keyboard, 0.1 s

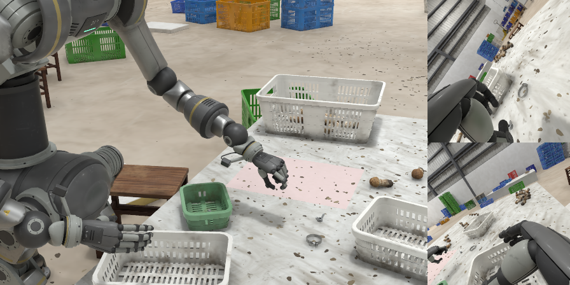R -195 579 957, 49 35 80, 85 2 -53, 81, tips 13 -10 103, 18 89 104, 3 90 105, -11 90 102, -24 88 86. L 165 691 1311, 41 91 -9, -57 33 75, 14, tips 14 -21 91, 14 -58 92, 6 -36 62, -8 -34 55, -18 -33 50. Camera 791, -1 38 92, 100 3 0

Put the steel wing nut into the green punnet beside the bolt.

L> d19 f7 s2 i1 q1
